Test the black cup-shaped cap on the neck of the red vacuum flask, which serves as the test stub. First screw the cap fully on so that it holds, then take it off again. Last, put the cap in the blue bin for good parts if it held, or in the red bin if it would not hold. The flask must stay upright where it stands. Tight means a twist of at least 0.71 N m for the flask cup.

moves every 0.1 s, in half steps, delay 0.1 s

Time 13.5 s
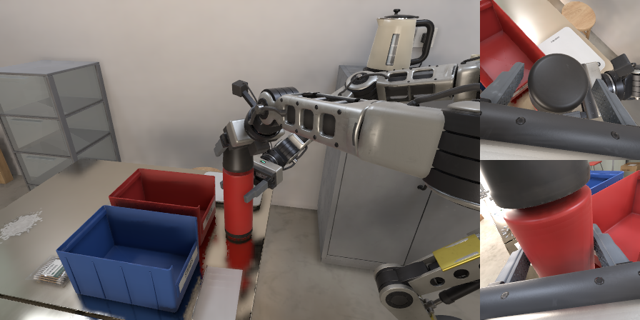C527 R497597396431517429428500570074e590548457 L499570403460566564585500553092e554520305

L497500497500446500500e502492525
L494500496501444502500e499516529
L493498494502434499500
L495498493502424499500
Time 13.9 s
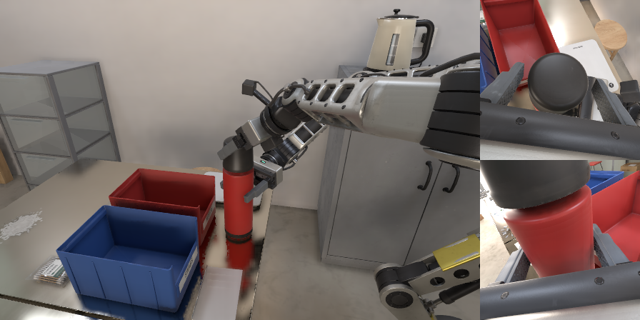C527 R497597396431517429428499570074e591548457 L498570402438566543557500582092e555521313

L495496493501420502500
L497500493501420502500e527502606
L500500494500424500500
L502498495500434500500
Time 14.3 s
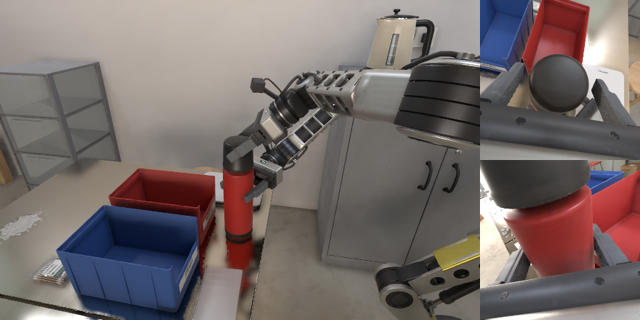C527 R497597396431517429428500570074e590548457 L497570401425566502502500600092e560522334

L502502495500448500500
L502502495500464500492
L501500497500482500500
hold
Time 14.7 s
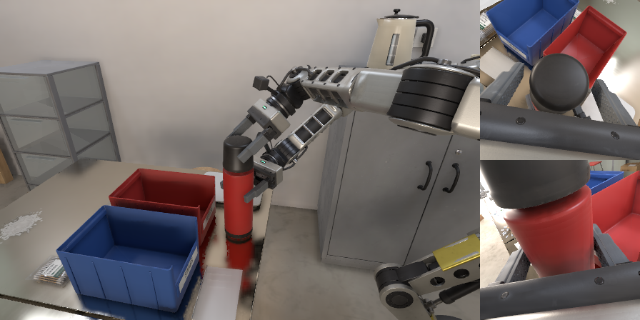C527 R497597397431517429428500570074e590548457 L498570400429566477469500595084e566526346

hold
L501500502498500501460
L500500500498500501460
L500500500500500500490
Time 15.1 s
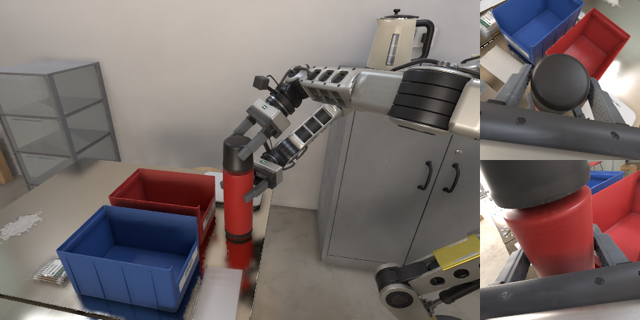C527 R497597397431517429428500570074e591548457 L498570399429566475467500594073e567526348

L500500500500500500490
L501500502500504500490
L499502503500516500500
L499502503500524500500
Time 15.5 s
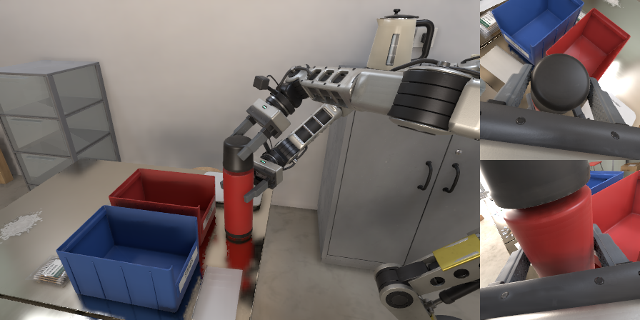C527 R497597397431517429428500570074e590548457 L498570400429566477469500595073e565525345

L499504503500522500500
L499504503500518500500
L499504503500516500500
L499504503500516500500e490492480
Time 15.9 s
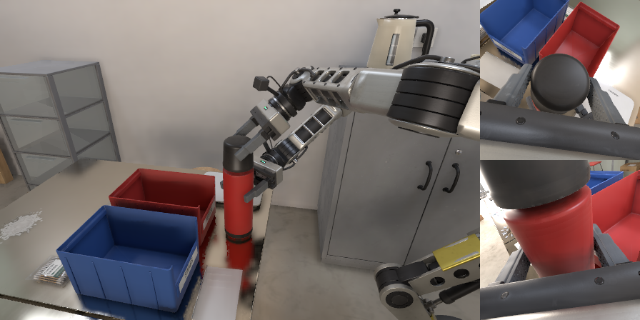C527 R497597397431517429428500570074e591548457 L498570400426566488484500599073e561523338

L499506503500516500500
L499506503500520500500
L498506505500534500500
L499506507500546500500
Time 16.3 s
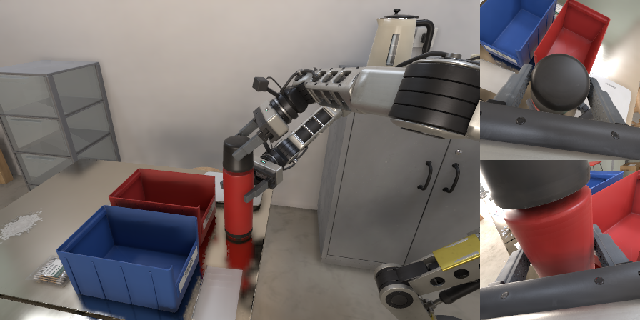C527 R497597397431517429428500570074e590548457 L498570400425566499498500600073e559522331

L500508506500552500500e480492432
L500508506500554500500e484494435
L500508506500552500500e488500440
L500508506500552500500e490506446
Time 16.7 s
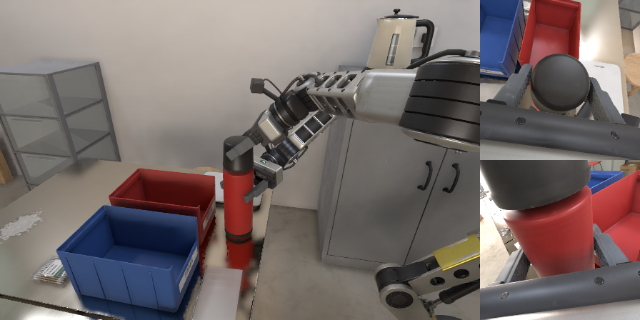C527 R497597397431517429428500570074e590548457 L498570401430566527535500593073e555520317

L503510507500554500500e492512449
L503510507499554498500e495512457
L505510507499552498500
L505510507499552498500
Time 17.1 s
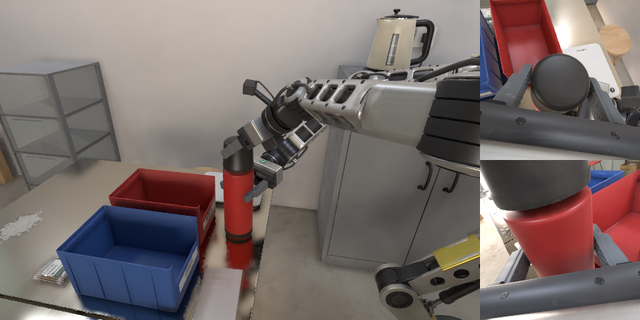C527 R497597397431518429428500570074e590548457 L498570402443566549565500576073e554521309

L505510507499552498500
L505510507500552500500
L507510506500552500500
L507510506500552500500
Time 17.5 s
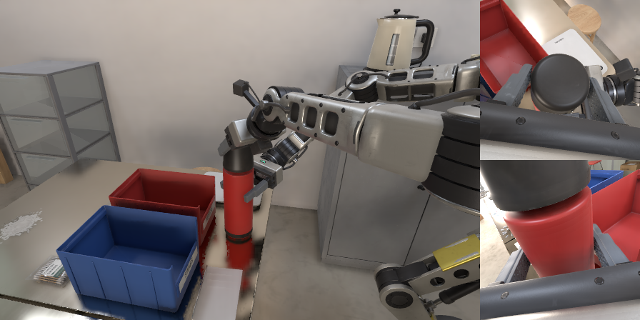C527 R497597397431518429428500570074e591548457 L499569403468566568591500542073e553531303

L507510506498552501500
L506510504498550501500
L506510504500544500500
L506510504500536500500
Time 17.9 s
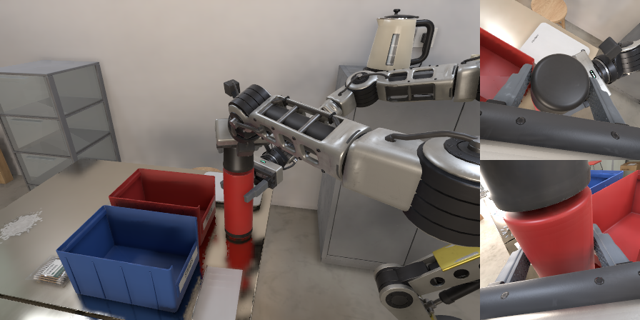C527 R497597397431518429428500570074e591548457 L500570403495566575600500507073e554537312

L506510504500530500500
L506510504500522500500
L504510505500512500500
hold
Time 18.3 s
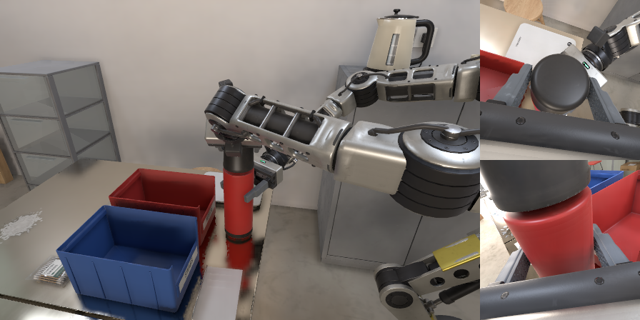C527 R497597397431517429428499570074e591548457 L501570403509566575599500488073e555537321

hold
L500500500500500500500
hold
hold
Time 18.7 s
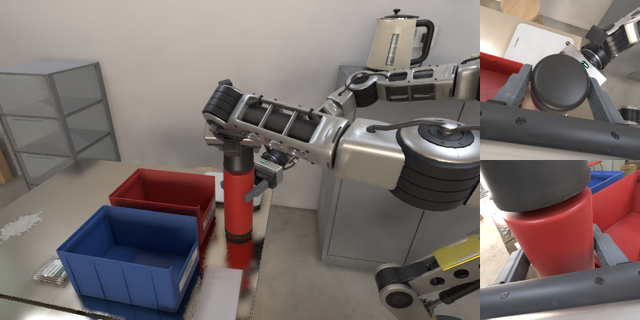C527 R497597397431517429428500570074e591548457 L501570403509566575599500488073e555537321

hold
hold
L500500500500500500517
hold
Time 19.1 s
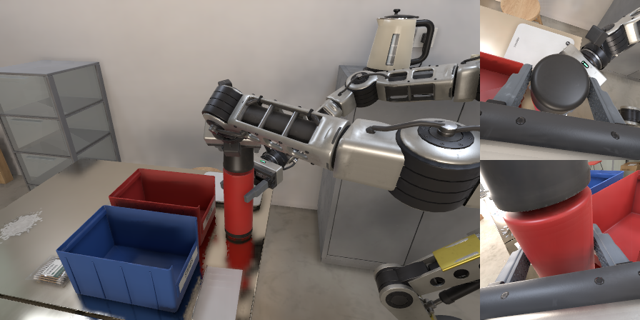C527 R497597397431517429428500570074e591548457 L501570403509566575599500488073e555537321

hold
L500502500
L499502503498492501500
L497504503498476501500
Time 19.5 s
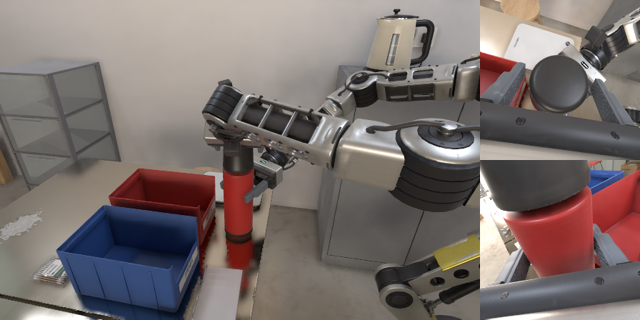C527 R497597396432517429428500569074e590548457 L501570403509566575599500488090e555537320

L494504502500456500500
L494504500500440500500
L496500500500438500500e495456441
L497498499502442499500
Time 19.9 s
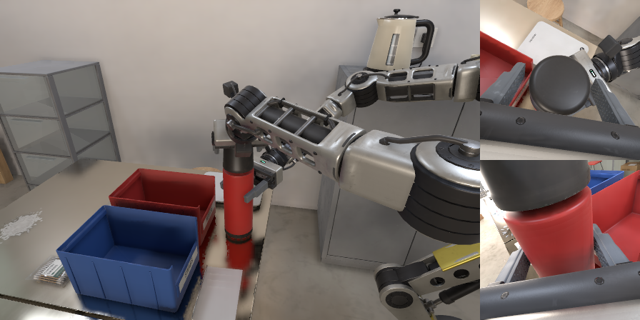C527 R497597396432517429428500569074e590548457 L499571404482567572597501524090e553534306

L495500498502446499500
L495502498502448499500
L497500497501446497500e503468518
L496500495499444498500e501500523
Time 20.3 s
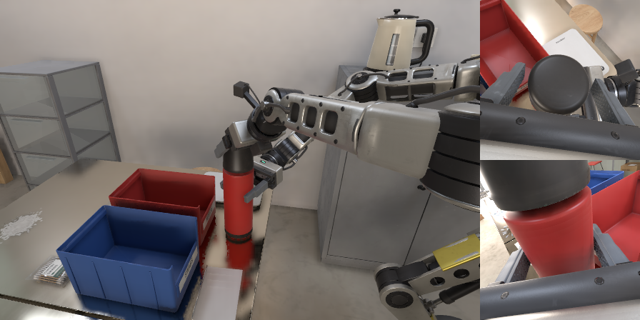C527 R497597396432517429428500569074e590548457 L499571403455566560580500559090e554523306

L494500496500438500500e500516537
L493498494501428502500
L495496493501420502500
L494498492501416502500
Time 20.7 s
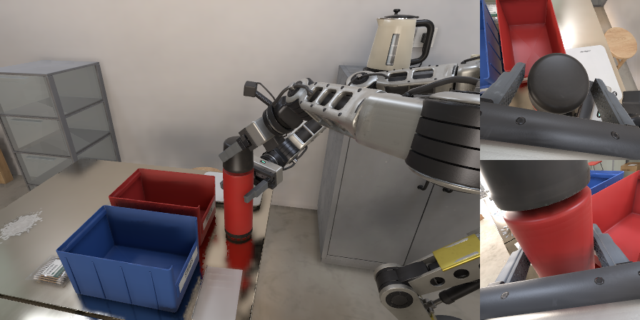C527 R497597396431517429428500569074e590548457 L498571402432566532543500590090e555525318

L496500491500418500500e531502604
L499500492500424500500e540506607
L501498493500436500496
L504500494500452500500
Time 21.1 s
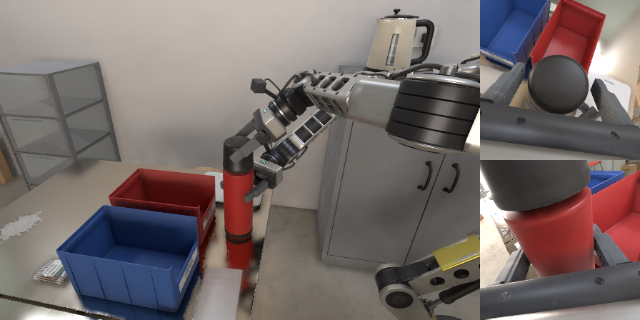C527 R497597396431517429428500570074e590548457 L497570400426566490486500599090e562527340

L502500495500468500460
L501500497500486500460
L500500500500496500490
L500500500500500500490
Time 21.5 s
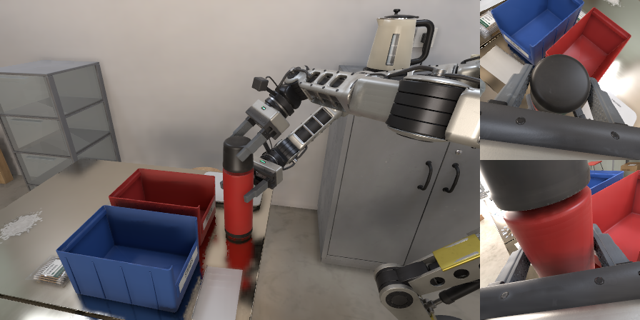C527 R497597397432517429428500569074e590548457 L497570399429566475467500594071e567529348

L499502503500506500490
L499502503500518500500
L498504505500530500500
L498506505500540500500
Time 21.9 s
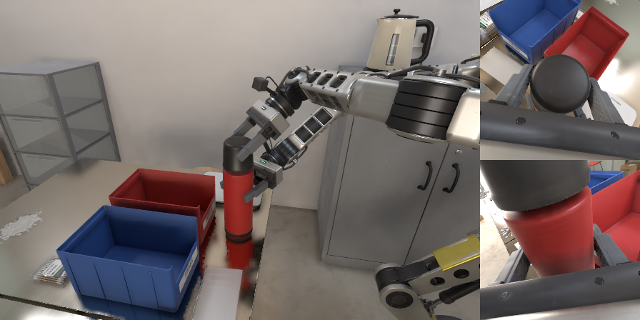C527 R497597397431517429428500570074e590548457 L497570399428566479472500596071e565528345

R500502500500498500500 L499508507500548500500e466486430
R500502500500496500500 L499508507500552500500
R500502500500494500500 L499508507500554500500
R499502498500492500500 L499510509500554500500
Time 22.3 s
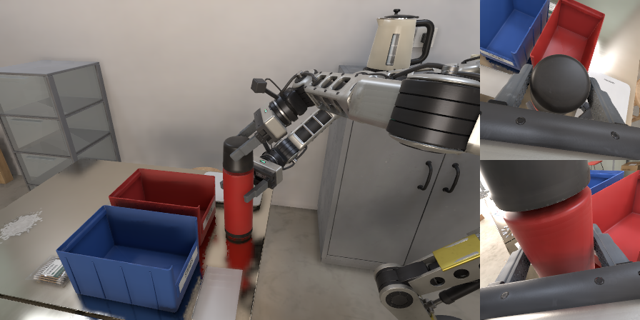C527 R497597397432517428427500569074e590547457 L497570401425566507510500600071e556525326

R501500497500492500500 L501510508500554500500
R501500497498492501500 L501510508500556500500e489502437
R501500497498492501500 L501512508500556500500
R500500496498492501500 L501514508499554498500
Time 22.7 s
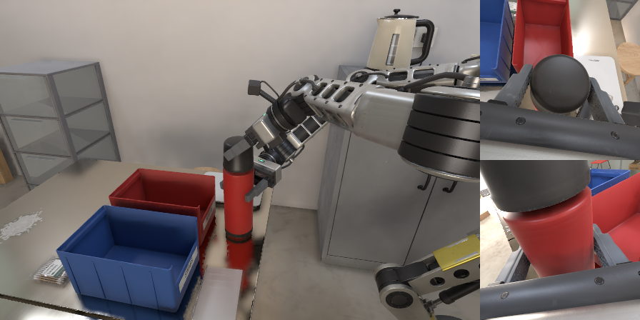C527 R497597397436517425424500565074e589547455 L498570402434566536548500588071e554525312

R500500496500492500500 L503518507499554498500
R500502496500492500500 L505520507497554499500
R500500494500492500500 L505522507497554499500
R500500494498492501500 L505524507497554499500
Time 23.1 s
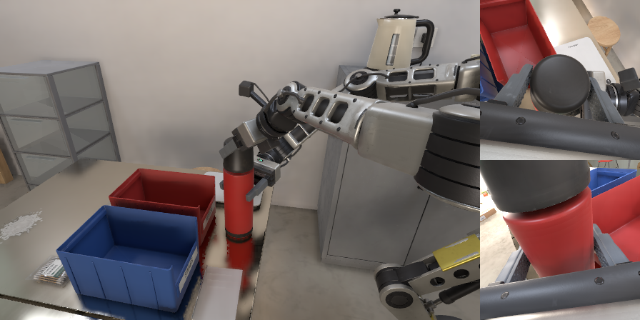C527 R497597397440518422421500561074e587546453 L498570403453566559578500562071e553529305

R500500494498494501500 L505524507497554499500
R498500494498496501500 L505524507497556499500
L506524504497554499500
R500500494498496501500 L506524504498550501500
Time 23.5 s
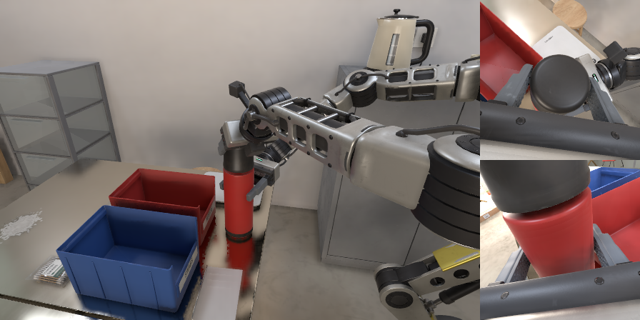C527 R497597397442517421419500559074e587546453 L499570404480566573596500527071e553537307

L506524504498542501500
L506524504498534501500
L506524504500524500500
L506524504
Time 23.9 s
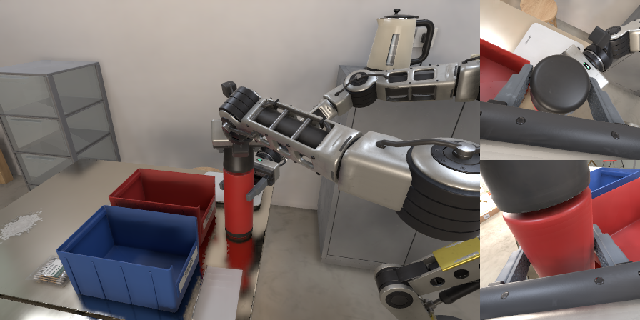C527 R497597397441517421420500560074e587547453 L500570404499566576600500502071e554539314

L506524504498510501500
hold
hold
L506526504498512501500
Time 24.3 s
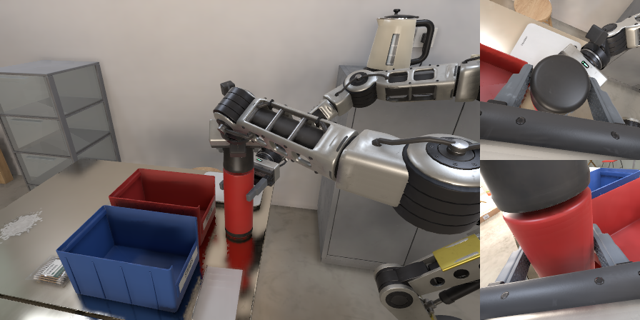C527 R497597397441517421420500560074e587547453 L500570404500565576600500500071e554539315

L506526504498516501500
L506528504498518501500
L506528504498518501500
L506528504498516501500
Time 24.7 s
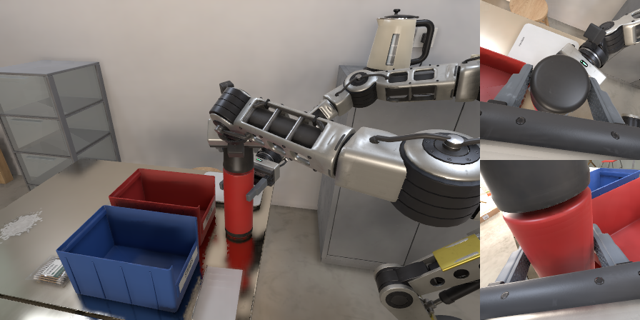C527 R497597397441517421420500560074e587547453 L500570404505565575600500494071e555538319

L508528503498516501500
hold
hold
hold
